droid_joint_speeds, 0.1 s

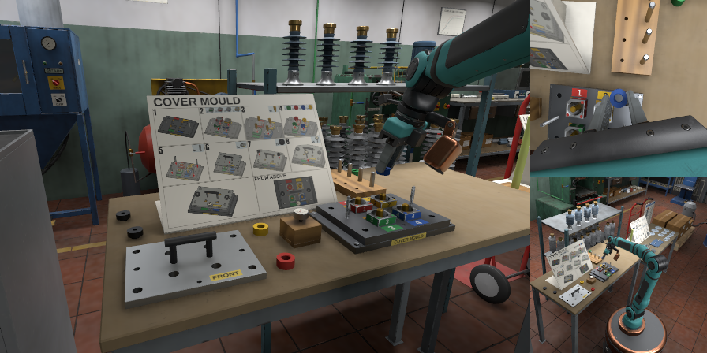R joints 37 -13 118 15 61 135, 499 -267 108, 34 1 -94, 5 -100 0, 29. Base. Camera 81 434 315, 75 -60 -30, -62 -78 1

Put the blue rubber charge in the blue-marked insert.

[0.01, -0.44, 0.33, -0.13, 0.02, 0.38, 0.76, 0.000, 0.000, 0.00]
